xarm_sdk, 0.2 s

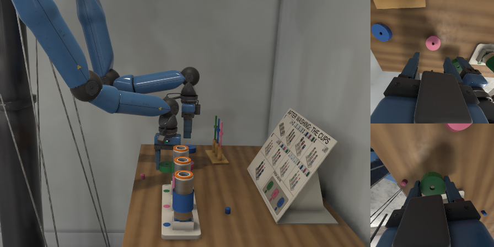R 412 122 53, 0 0 -100, 99 15 0, 59. L 463 256 150, 0 0 -100, 11 -99 0, 64. Base. Camera 690 -1169 586, -16 95 -27, 98 17 3
right.set_servo_cartesian([411.7, 122.1, 52.9, -179.9, 0.0, 98.6])
right.set_gripper_position(530)
left.set_servo_cartesian([463.4, 255.8, 149.9, -179.9, 0.1, 6.5])
left.set_gripper_position(577)
base.move(0.0, 0.0, 0.0)

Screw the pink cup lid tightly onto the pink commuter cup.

right.set_servo_cartesian([417.6, 111.2, 80.6, -179.9, -0.1, 102.9])
right.set_gripper_position(437)
left.set_servo_cartesian([463.2, 255.5, 124.3, -179.9, 0.1, 11.3])
left.set_gripper_position(694)
base.move(0.1, 0.0, 0.0)
